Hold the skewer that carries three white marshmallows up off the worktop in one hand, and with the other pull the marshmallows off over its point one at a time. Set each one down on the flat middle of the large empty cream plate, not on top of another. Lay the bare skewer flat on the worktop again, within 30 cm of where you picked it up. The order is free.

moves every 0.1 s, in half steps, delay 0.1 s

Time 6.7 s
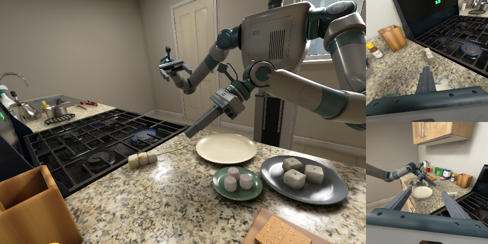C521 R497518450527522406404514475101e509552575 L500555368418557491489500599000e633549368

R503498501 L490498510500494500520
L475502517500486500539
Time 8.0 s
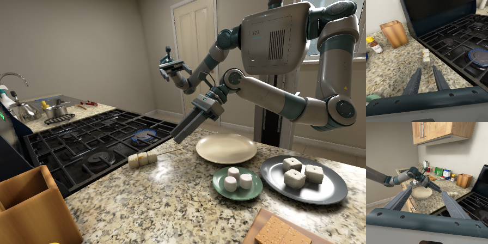C521 R497518450527522406404514475101e509552575 L489560376422558475470500595039e619555382

L489524495500500500486
L484536494
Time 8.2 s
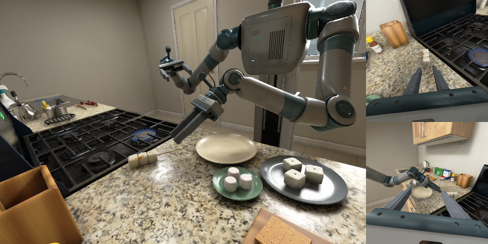C521 R497518450527522406404514475101e509552575 L488561376422558476470500595025e619555382

L481540494501500502493e495502506
L482538495e496494498
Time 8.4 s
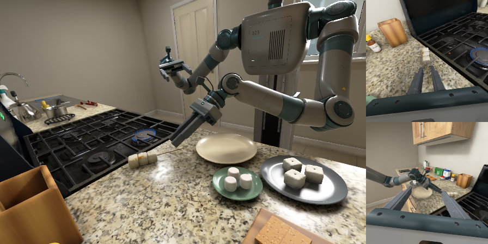C521 R497518450527522406404514475101e509552575 L487564375422558476470500595018e618555383

L485534496e496488488
L492522496e498488489
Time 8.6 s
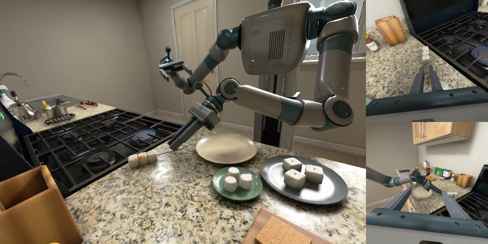C521 R497518450527522406404514475101e509552575 L485568374422558476470500595018e618555383

L498512497e497494492
Le496496498
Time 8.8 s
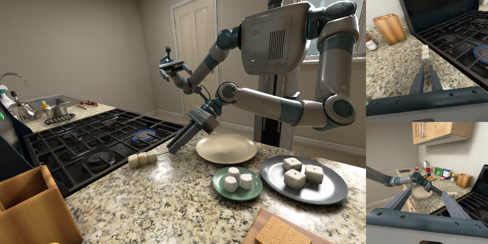C521 R497518450527522406404514475101e509552575 L484570374422557476470500595018e618554382

hold
hold
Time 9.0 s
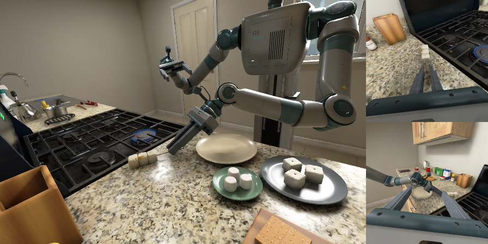C521 R497518450527522406404514475101e509552575 L484570374422557476470500595018e618554381

L503496501498500501482
hold
hold
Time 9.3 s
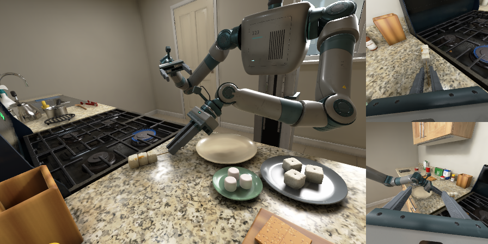C521 R497518450527522406404514475101e509552575 L484570374422557476470500595013e618554381

hold
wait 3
R503498501500500500460 L503474501
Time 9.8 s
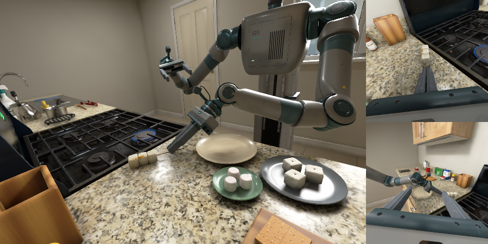C521 R497518450527522406404514475101e509552575 L484570374422557475470500595002e618554381

R503498501500500500460 L506450498
R503498501500500500460 L518424495500504500500
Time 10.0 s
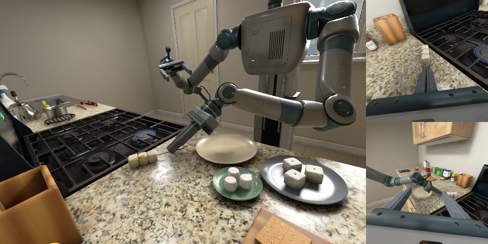C521 R497518450527522406404514475092e509552575 L484570374422557475470500595002e618554381

R506498498 L536418489500512500500
R512504482502496503500 L568432480500522500500
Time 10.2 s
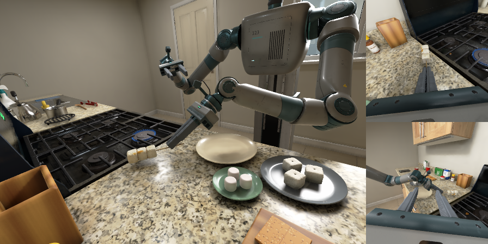C521 R497518450527522406404514475052e509552575 L484564374422557476470500596002e618552380

R522512461505490504500 L594454471500532500500
R532524430508482509500 L616476464502538499500
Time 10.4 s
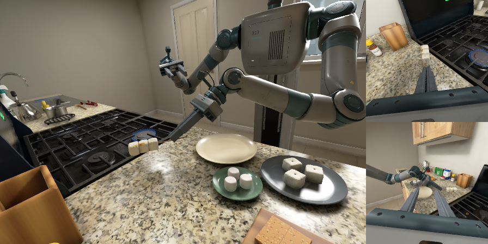C521 R497518449528522406404514475052e508552575 L488558373421557479475500597002e621549375

R540534407511476509500 L625486463502542499500
R546538393512474511500 L629492462500542500500
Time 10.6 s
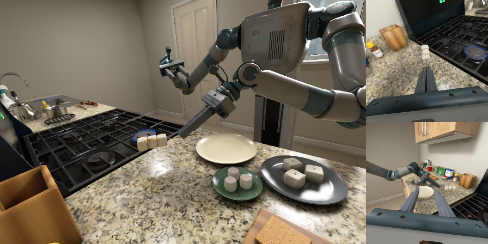C521 R499520444531524408405513471052e505551571 L497555370419557488485501599002e631547368

R548540389514472513497 L632494463501544502500
R549542388512472514497e457504360 L632494463501544502500
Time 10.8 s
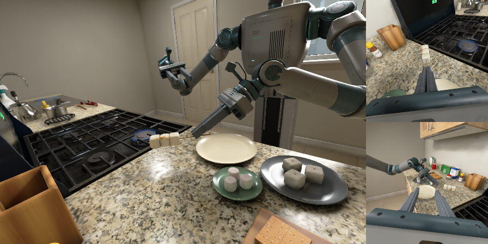C521 R503523435538529412407511464052e500551562 L508555367418558497497501600002e643543361

R549542388513470515500e467504353 L634494461503544501500
R549542388512470514500e476502349 L634494461500542500500
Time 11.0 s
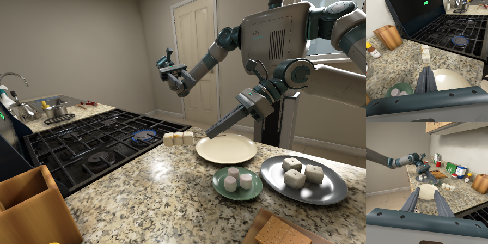C521 R507527426544533416410509457049e496551551 L519554364419558508510500600002e655539356

R548540389510470515504 L635494460500542500500
R546542391510472515500 L635494460500542500500
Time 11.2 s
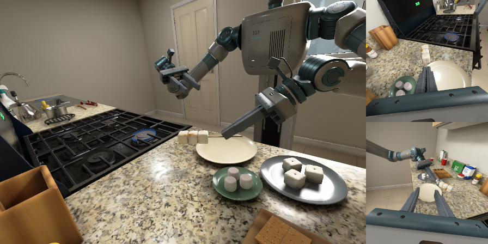C521 R511530416550538422414507449049e494551538 L530554360420558518522500598002e666534353

R546542391510472518500 L634494461501544502500
R546542391510472518500 L632494463501544502500
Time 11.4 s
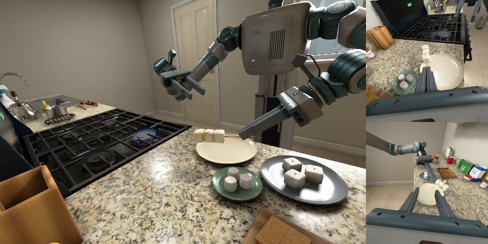C521 R515534407555542428419505442053e492551526 L541554357423558527533500594002e675530352

R548542394509472516500 L626494464501542502500
R552542399507474514500 L608494470500534500500
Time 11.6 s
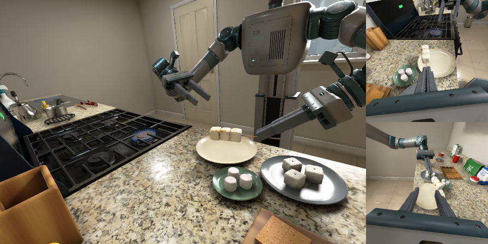C521 R518538397558547434424503435053e492549515 L552554354427557537545500589002e682528352

R557544407506476513495 L583496479500526500500
R564546417505480511500 L549498490502516499500
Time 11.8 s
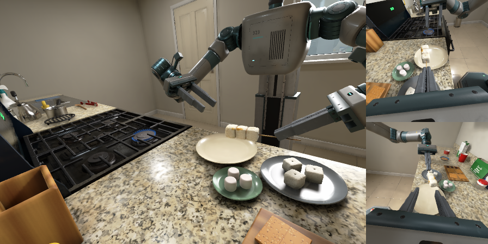C521 R523542388562551440430502429053e493547503 L562553350431557545555501584002e687526352

R565546429505482511497e537494406
R559540445503488508500
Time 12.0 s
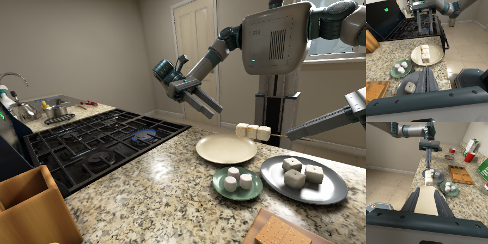C521 R528546380564554445435501424048e495546494 L567553349434557549559500580002e689525352

R547530463502492506500
R530518480
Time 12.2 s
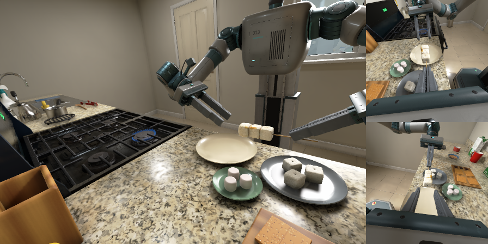C521 R533550375565556449438500421046e498545487 L568553349435557550560500580002e688525352

R513506494501498502500
hold
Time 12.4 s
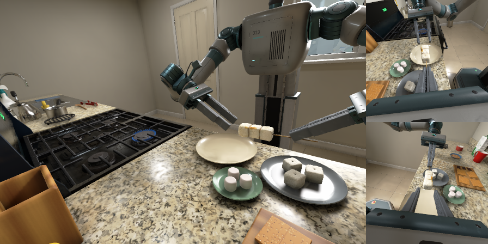C521 R537552372565557450439500420046e500546484 L568553349435557550560500580002e688525352

hold
L501498502
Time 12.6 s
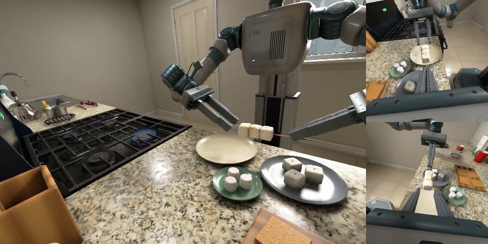C521 R537552372565558451440500420046e500546484 L568553349435557550560500580002e688525352

hold
hold
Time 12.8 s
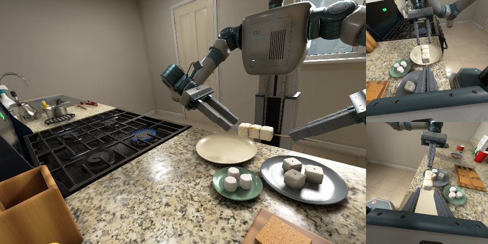C521 R537552372565558451440500420046e500546484 L568553349435557550560500580002e688525352

hold
R501496504 L499498506
R500496507
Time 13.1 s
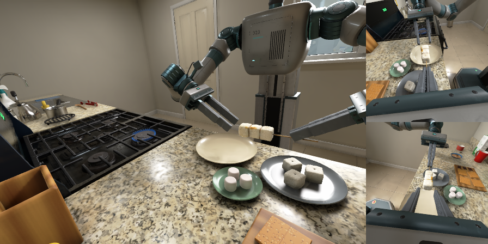C521 R537552372565558451440500420046e500546484 L568553349435557550560500580002e688525352

hold
hold
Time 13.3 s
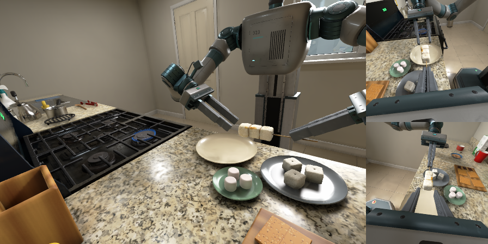C521 R537552372565558451440500420046e500546484 L568553349435557550560500580002e688525352

hold
R509506496
R518512488
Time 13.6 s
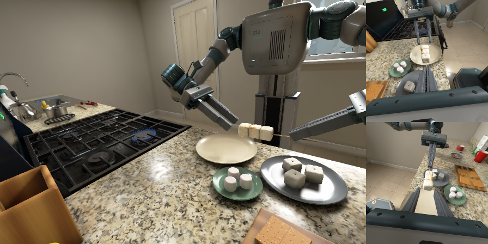C521 R537552372565558451440500420046e500546484 L568553349435557550560500580002e688525352

R530516480 L499496503
R535512476498500501497
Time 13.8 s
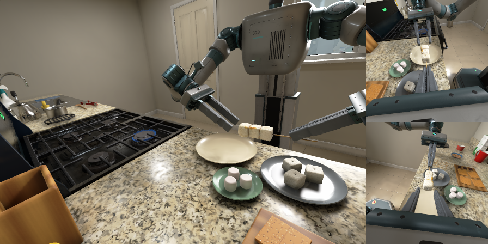C521 R538553372565558451440500420046e501546483 L568553349435557550560500580002e688525352

R533506477498500501496
R529502482
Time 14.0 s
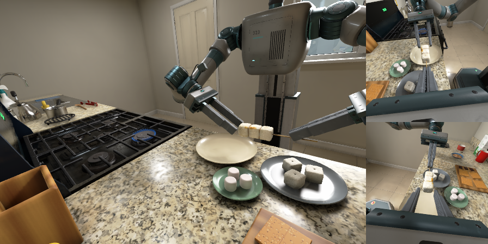C521 R541554369565558451440500420043e502547482 L568553349435557550560500580002e688525352

R518500490500500500497
R508498497
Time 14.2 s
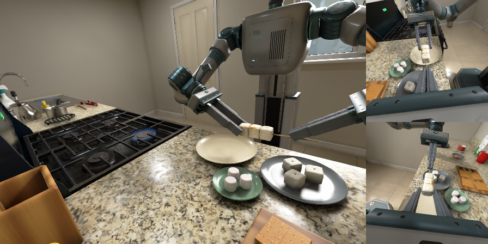C521 R544555367565558451440500420042e504547480 L568553349435557550560500580002e688525352

R503498501500500500497
hold
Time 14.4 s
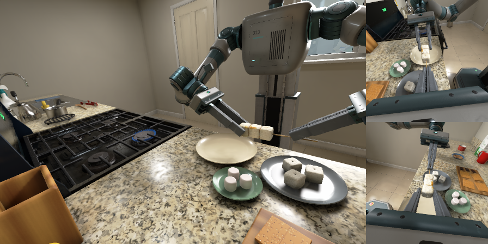C521 R545555367565558451440500420039e504547479 L568553349435557550560500580002e688525352

R501498502499500498497
hold
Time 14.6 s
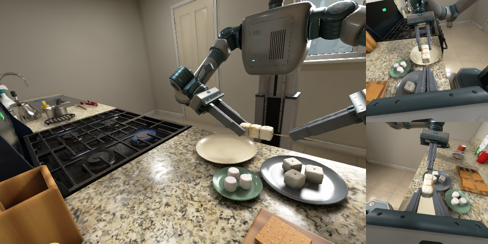C521 R545555366565558451440500420036e504547479 L568553349435557550560499580002e688525352

hold
R501496504500500500496 L498498504
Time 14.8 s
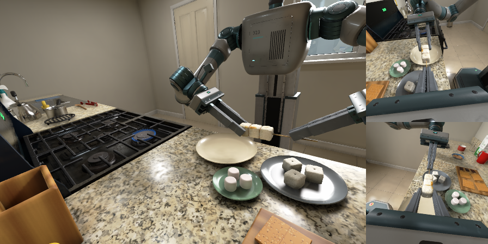C521 R545555366565557451440500420035e504547479 L568553349435557550560499580002e688525352

R501496504500500500509
hold
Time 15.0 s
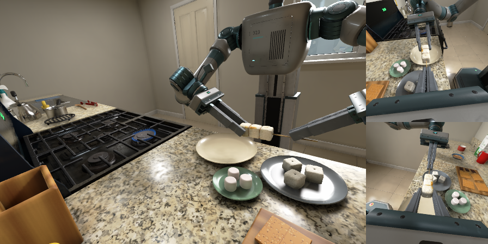C521 R545555366565557451440500420035e504547479 L568553349435557550560499580002e688525352

hold
R486498515 L499498503
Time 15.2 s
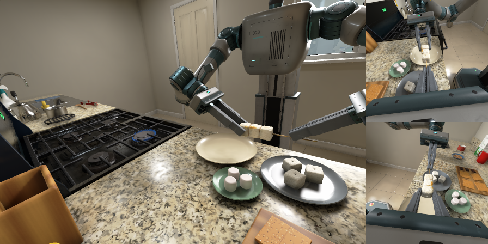C521 R545555367565558451440500420035e504547479 L568553349435557550561499580002e688525352

R468498527
R451500538
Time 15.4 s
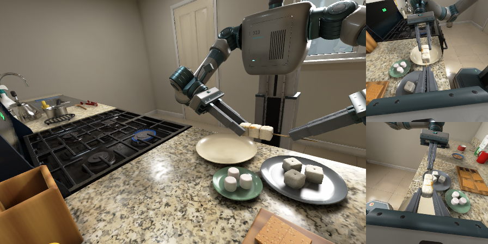C521 R544555367565558451440500420036e504547479 L568553349435557550561499580002e688525352

R444506539
R449524518
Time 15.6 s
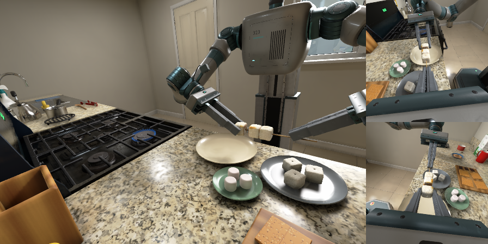C521 R541555369565557451440500420036e502547482 L568553349435557550560500580002e688525352

R457544493
R467560477
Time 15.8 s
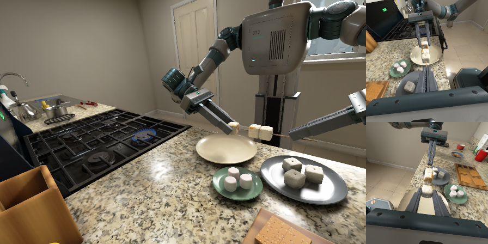C521 R536556372565557451440500420036e500547485 L568553349435557550560500580002e688525352

R475566474e521508478
R483560483
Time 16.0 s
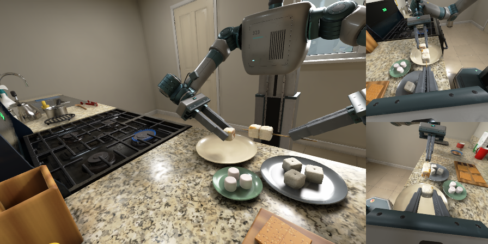C521 R533561370566557451440500420036e501547484 L568553349435557550560500580002e688525352

R490548492
R497528499
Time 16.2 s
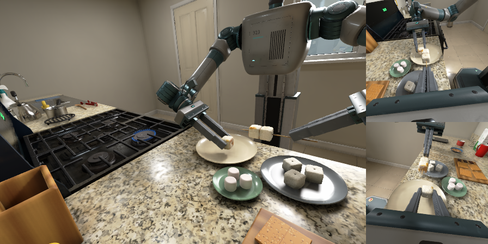C521 R531567368566557451440501420036e503548482 L568553349435557550560500580002e688525352

hold
hold
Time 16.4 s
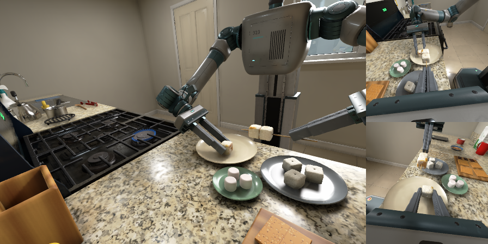C521 R531570367566557451440500420036e504549482 L568553349435557550560500580002e688525352

hold
R499498503
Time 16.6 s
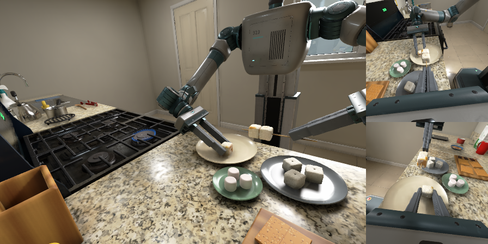C521 R531571367565557451440500420036e504549483 L568553349435557550560500580002e688525352

hold
R499498503500500500510
hold
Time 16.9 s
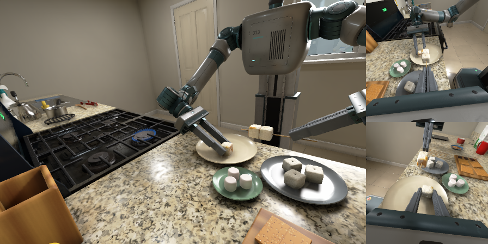C521 R531571367565557451440500420036e504549482 L568553349435557550560500580002e688525352

hold
hold
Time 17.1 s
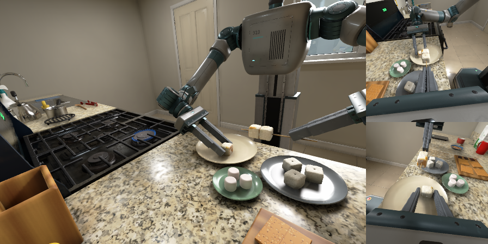C521 R531571367565557451440500420046e504549482 L568553349435557550560500580002e688525352

R499488506
R497470507
R496446508
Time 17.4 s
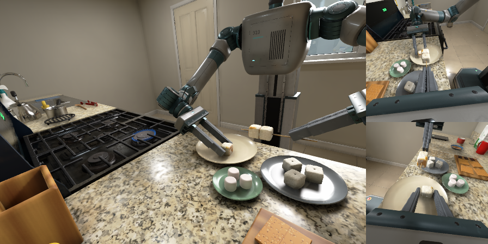C521 R531570367565558451440500420046e504549482 L568553349435557550560500580002e688525352

R495430511
R509428516500500500497
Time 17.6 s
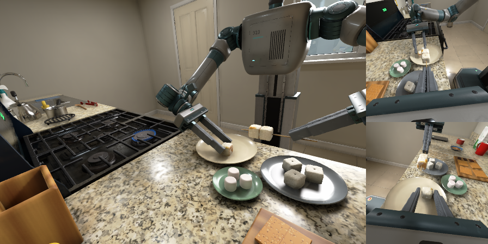C521 R530567368565558451440500420046e503547483 L568553349435557550560500580002e688525352

R529438521
R551456518
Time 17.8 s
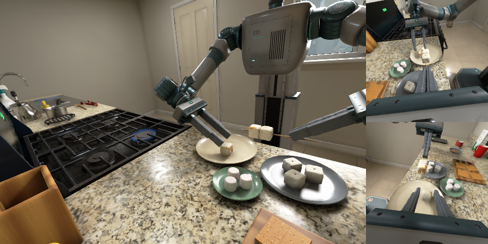C521 R530561368565558451440500420043e501545483 L568553349435557550560500580002e688525352

R567470505
R573484486e528512474
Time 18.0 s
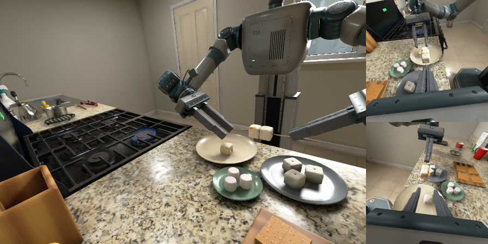C521 R534556370565558451440500420043e500545483 L568553349435557550560500580002e688525352

R574492466
R567496459500500500497
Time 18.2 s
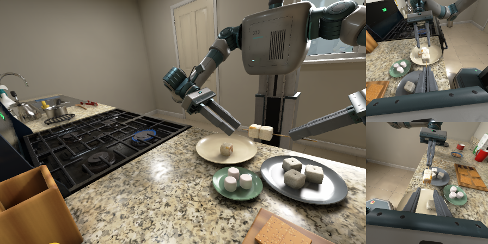C521 R540555369565558451440500420043e502546482 L568553349435557550560500580002e688525352

R554496463498500501496
R536496475
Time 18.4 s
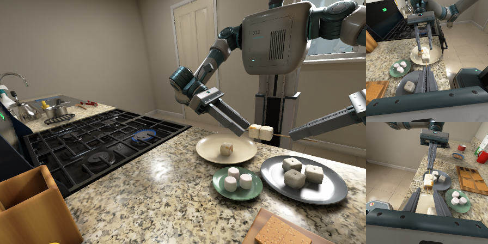C521 R546555366565558451440500420040e505547478 L568553349435557550560500580002e688525352

R519498489499500498497
hold
